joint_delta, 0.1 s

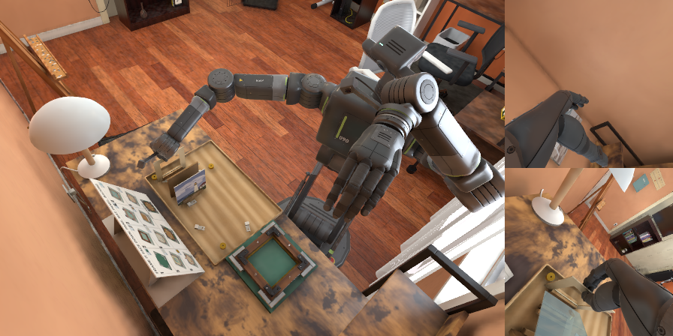R joints 81 65 -94 67 59 -97 104, 416 -617 139, -20 5 -98, -25 -97 0, 0, tips 15 40 124, 24 52 125, 7 52 125, -10 41 58, -21 40 52. L joints 124 13 -66 71 49 -88 51, 569 38 710, 59 0 -81, -81 0 -59, 96, tips 15 12 123, 21 -106 124, 4 -106 125, -13 -107 122, -28 -104 102. Torso joints 320. Base. Camera 893 35 1145, -53 -27 -81, -56 82 8

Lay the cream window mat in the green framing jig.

R500499501501500499501500t502519492i498493496m498489494r500502498l500500500 B500500500
